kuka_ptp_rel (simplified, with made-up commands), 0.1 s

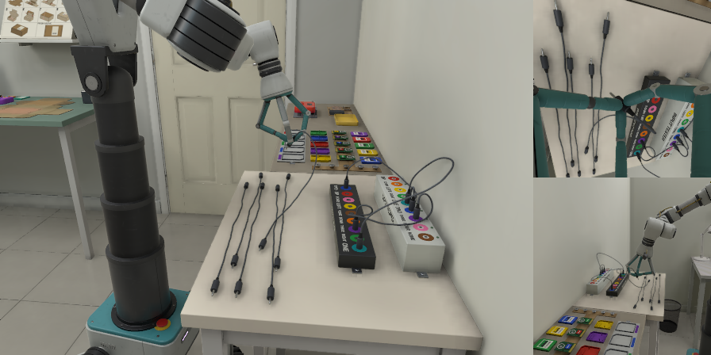R joints 62 8 -102 110 42 -95 120, 437 122 118, 31 -7 -95, 92 -22 32, 5, tips 0 -7 162, 10 4 167, -10 4 167. Torso joints 514. Base. Camera 611 -817 426, -24 90 -38, 97 25 0

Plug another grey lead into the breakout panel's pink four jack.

PTP_REL {A1 0.59, A2 1.67, A3 -1.31, A4 -0.38, A5 -3.10, A6 2.36, A7 -2.14}
GRIP(0.0)
